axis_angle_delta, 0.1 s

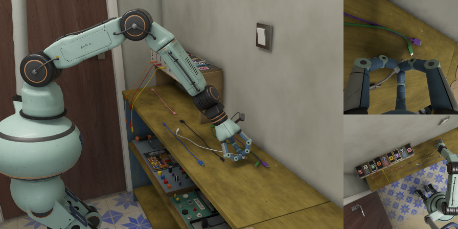R 568 -389 787, 36 -43 -83, -36 -88 30, 9, tips 0 -16 132, 5 3 131, -14 9 132. Base. Camera -159 -1419 1460, 37 85 -37, 91 -42 -5

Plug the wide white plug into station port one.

position: 0.8 -0.6 0.0; rotation: 0.60 -0.02 -0.80 1.9; gripper: 0.5; thumb: 0.0 0.3 -0.1; index: 0.0 0.0 0.0; middle: 0.2 -0.3 -0.2
